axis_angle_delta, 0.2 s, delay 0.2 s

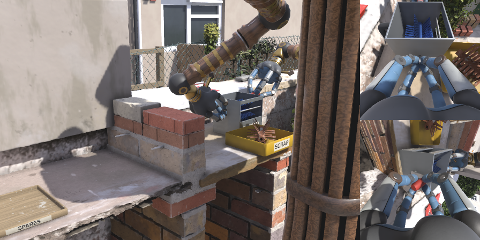R 637 -306 155, -17 74 -65, 58 61 54, 23, tips 0 -22 179, 21 0 178, 0 21 179, -22 0 180. L 580 -68 102, 20 -82 -54, -60 -54 60, 5, tips 0 13 179, 15 -1 179, 1 -11 178, -11 1 178. Base. Camera -693 857 488, 84 -48 -25, -50 -87 -1

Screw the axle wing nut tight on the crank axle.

right position: 0.0 0.1 -0.2; rotation: -0.96 -0.15 0.22 0.2; gripper: 0.9; thumb: 0.0 0.4 -0.2; index: -0.3 0.0 -0.1; middle: 0.1 -0.3 -0.1; ring: 0.6 -0.1 -0.3
left position: 0.1 -0.5 0.0; gripper: 0.0; thumb: 0.0 -0.3 -0.2; index: -0.5 0.2 -0.2; middle: 0.0 0.4 -0.2; ring: 0.3 0.0 -0.2
base: 0.0 0.0 0.0
